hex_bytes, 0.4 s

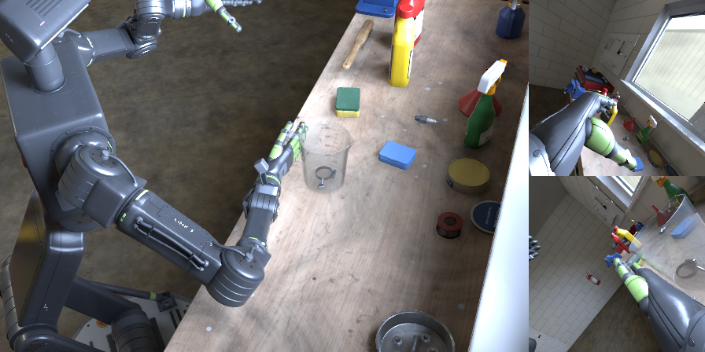R -71 1098 1226, -46 0 89, 89 -1 46, 33, tips 60 101 76, 27 144 96, 5 155 101, -18 146 97, -43 124 84. L -89 821 1355, 86 37 -36, -45 20 -87, 96, tips 15 12 123, 21 -106 124, 4 -106 125, -13 -107 122, -28 -104 102. Camera 1202, -4 71 70, 100 6 0

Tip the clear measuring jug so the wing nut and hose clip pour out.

800800800800800800EF98307DB8127D65E68CC80364A8E98126EC8BC8107998608008027FB800800800000800800800800800800800800800800800800800800800
